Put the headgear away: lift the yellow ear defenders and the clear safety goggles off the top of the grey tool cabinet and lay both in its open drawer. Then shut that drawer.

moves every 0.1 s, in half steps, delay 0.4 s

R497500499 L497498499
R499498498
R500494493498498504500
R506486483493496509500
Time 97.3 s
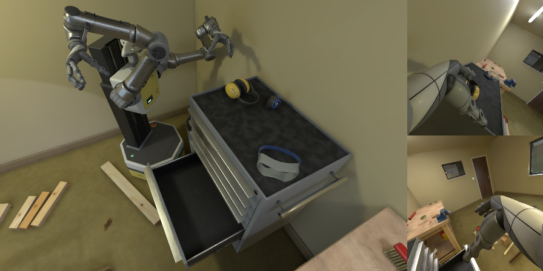C548 R398603425570558458460483410104t509490633i525612635m507613635r489613631e448602488 L523626523471540413407510536104t509510633i525388635m507387635r489387631e513679631

R513476471489492513500
R525466460486490520500
R535458449482486525500
R549452441478482529500
R565448432473476532500e515516475
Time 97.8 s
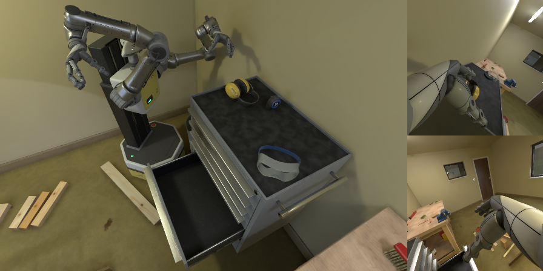C548 R399601422568560458463478410104t509490633i525612635m507613635r489613631e449603487 L523626523471540413407510536104t509510633i525388635m507387635r489387631e513679631

R585444423467472535500
R606444415464466537500
R629446411459462538500
R653450413458456536500
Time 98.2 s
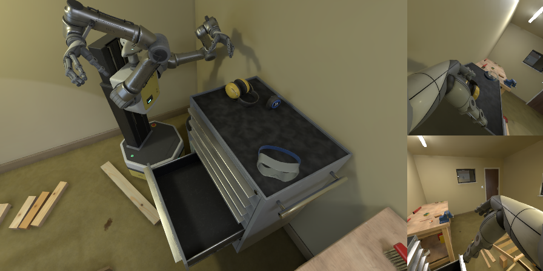C548 R409592411560567457481460410104t509490633i525612635m507613635r489613631e450605483 L523626523471540413407510536104t509510633i525388635m507387635r489387631e513680631

R680460420456450535500
R701470431454444529500
R715476451456440519500
R716474478459442510500e519532457
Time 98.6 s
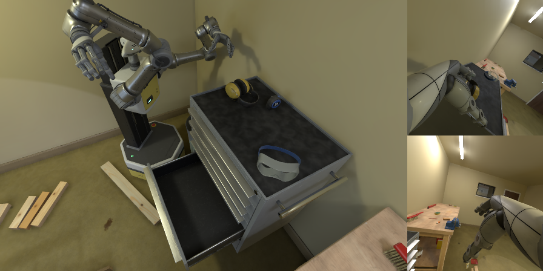C548 R433581393552572453519438424104t509490633i525612635m507613635r489613631e453608476 L523626523471540413407510536104t509510633i525388635m507387635r489387631e513680631

R707466509469446502500e518536452
R688460540483456498500e515536450
R655466560499468498500e510536454
R625488563514480501500e510536457
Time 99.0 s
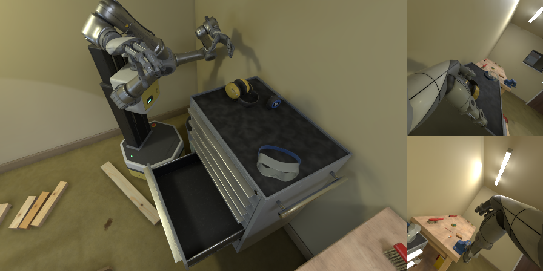C548 R477574380556569454558428462104t509490633i525612635m507613635r489613631e456613467 L524626523471540413407510536104t509510633i525388635m507387635r489387631e513679631

R602510556524490502500e510534462
R583524546531498505500e508532465
R557524534534506503500e504526467
R528512523537516499500e501522467
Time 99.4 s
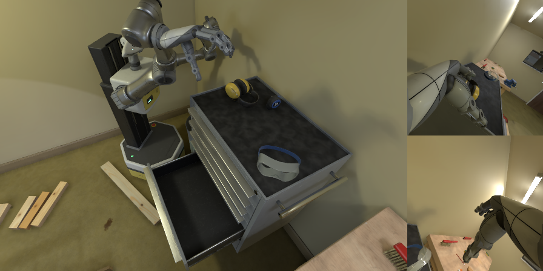C548 R512568387565567464567427485104t509490633i525612635m507613635r489613631e457618459 L524626523471540413407510536104t509510633i525388635m507387635r489387631e513679631

R501494513534526494500e496518465
R481482499529536490500e489514462
R473478486524544486500e486512460
R471480478520546483500e480512458
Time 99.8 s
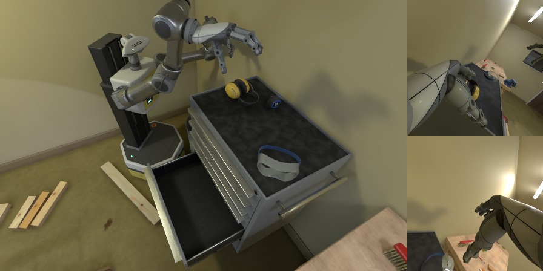C548 R530572398562576480570435471104t509490633i525612635m507613635r489613631e458623451 L524626523471540413407510536104t509510633i525388635m507387635r489387631e513679631

R475488473517546481500e479512457
R484498472512544481500e480512458
R497506479507538484500e479510461
R514518487501526490500e480508465
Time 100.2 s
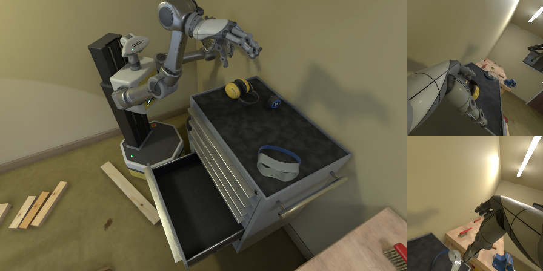C548 R528569398562576480554440441104t509490633i525612635m506613635r489613631e455625444 L523626523471540413407510536104t509510633i525388635m507387635r489387631e513679631

R533530497496512500500e480506474
R549542504493498511500e484500481
R560552511491486519500e485496486
R563562516492478526500e485494490
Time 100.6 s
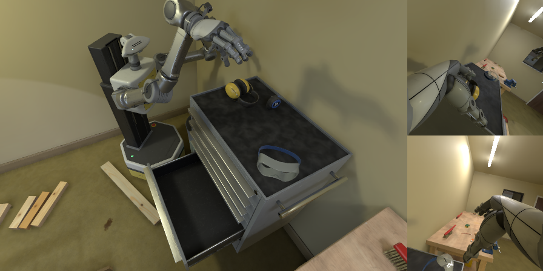C548 R526569391562570465521441422104t509490633i525612635m506613635r489613631e449628433 L523626523471540413407510536104t509510633i525388635m507387635r489387631e513679631

R559570514494474529500e487494494
R552574509497472527500e489494493
R541576504499474526500e489496493
R532572500501478522500e490496494
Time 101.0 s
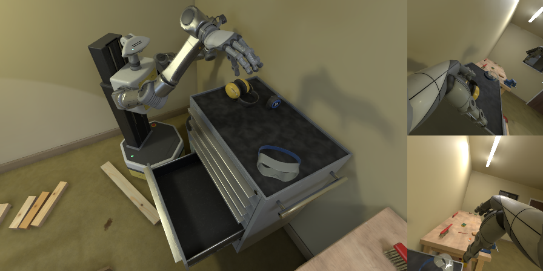C548 R536578392557572462526439425104t509490633i525612635m507613635r489613631e446628430 L523626523471540413407510536104t509510633i525388635m507387635r489387631e513679631

R523568496502482520500e491496496
R517564493503484517500e494496497
R511556491505486513500e495496499
R506550490506488510500e497498495
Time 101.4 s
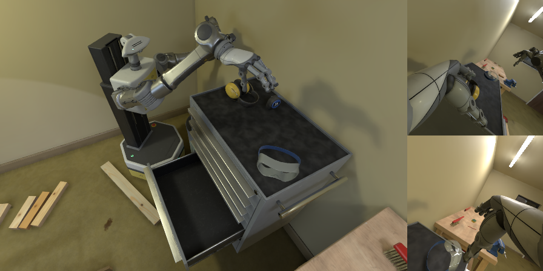C548 R548595394547583469551446434104t509490633i525612635m507613635r489613631e443626427 L523626523471540413407510536104t509510633i525388635m507387635r489387631e513679631

R503544489506492510500e500500500
R500538488505494509500e501498502
R498528492503496505500e502500499
R497518495502496503500e503502501
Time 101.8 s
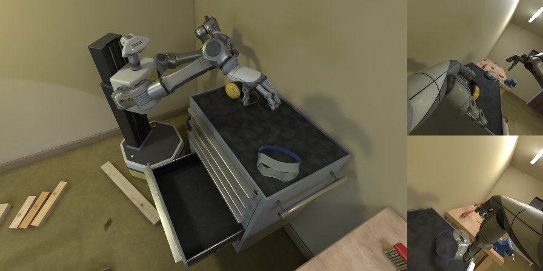C548 R552610392539589476565455439104t509490633i525612635m507613635r489613631e440625426 L523626523471540413407510536104t509510633i525388635m507387635r489387631e513679631

R497510495e506502503
R496504498501500502500e507502505
R497500502
hold
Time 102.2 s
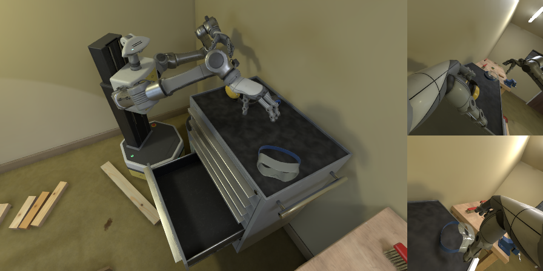C548 R552619389534592481571461441104t509490633i525612635m507613635r489613631e438625425 L523626523471540413407510536104t509510633i525388635m507387635r489387631e513679631

hold
hold
hold
hold
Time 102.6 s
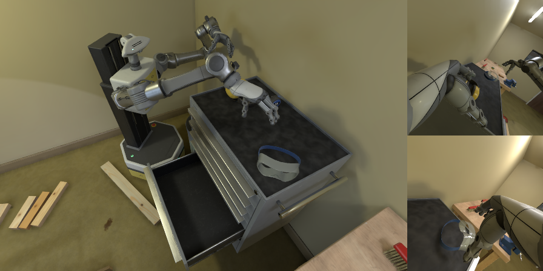C548 R552621389533593482572463441104t509490633i525612635m506613635r489613631e438624425 L523626523471540413407510536104t509510633i525388635m507387635r489387631e513679631

R495496503
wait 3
R504522500t500501500i500498500m500498500r500498500
R511546498502498499500t501505501i500495501m500495500r500495500
R516564495t501508500i500492500m500492500r500492500
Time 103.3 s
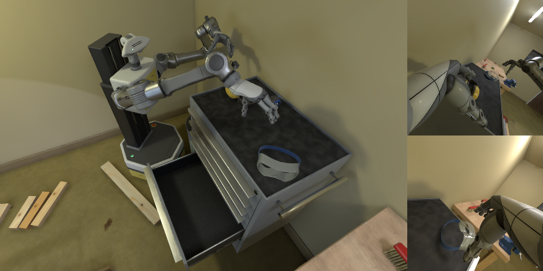C548 R552620389533593482572463441104t509490633i525612635m506613635r489613631e438624425 L523626523471540413407510536104t509510633i525388635m507387635r489387631e513679631

R517570493503498498500t502510500i500491500m500490500r500490500
R515568489t502510500i500490500m500489500r500489500
R512560488t502510500i500490500m500489500r500489500e504526486
R510552489501500497500t502510500i500489500m500489500r500489500e503520489
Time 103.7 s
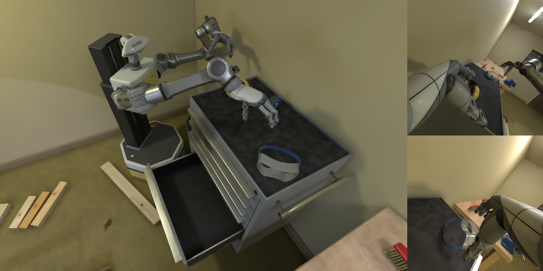C548 R555629389533593483572463441096t509495634i525607636m506608635r489608631e438628421 L523626523471540413407510536104t509510633i525388635m507387635r489387631e513679631

R508544493t502511500i500489500m500489500r500489500
R502526496t502511500i500489500m500489500r500489500
R500508500t502511501i500489500m500489500r500489500
Rt502510501i500489500m500489500r500489500
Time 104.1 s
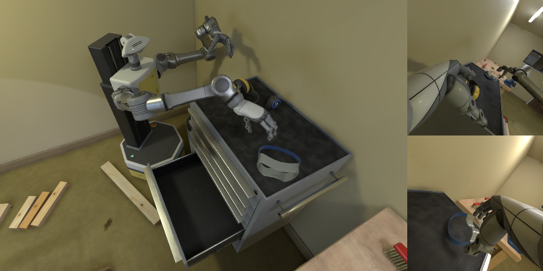C548 R558641386534593484572463441073t511506634i525595636m506596635r489596631e437633418 L523626523471540413407510536104t509510633i525388635m507387635r489387631e513679631

Rt501509500i500495500m500494500r500495500
Rt500503500i500495500m500495500r500495500
Rt501504500i500497500m500496500r500497500
Rt500503499i500496499m500498499r500497500
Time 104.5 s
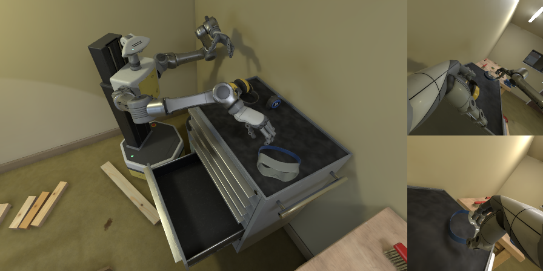C548 R559646385535592484572463441042t514521634i525579636m506580635r489580631e437635416 L523626523471540413407510536104t509510633i525388635m507387635r489387631e513679631

R498506501t500501500i500499500m500499500r500499500
R504534500t500501500i500499500r500499500
R510558497t500508498i500496499m500497499
R511564496t500501500i500499500m500499500
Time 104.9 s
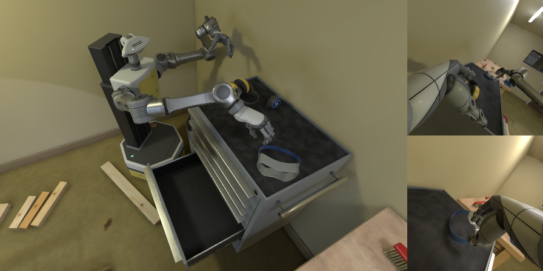C548 R559646385535592484572463441031t515527634i525574635m506574635r489575631e437635416 L523626523471540413407510536104t509510633i525388635m507387635r489387631e513679631

R510556497t500504499i500498500m500499500r500497500
R505544497t499496501i500502501m500501501r500499500
R503532498t500501500i500498500m500497500r500497500
R500516500t500503500m500499500
